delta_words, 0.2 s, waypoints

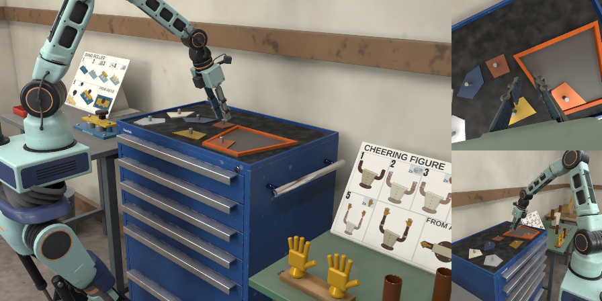R -12 423 1609, 31 92 25, 62 0 -79, 32. Base. Camera 501, 0 33 95, 100 0 0

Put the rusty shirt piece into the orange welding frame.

R right 4 away 54 tipaway 1 ccw 37 tipright 1 B499500500
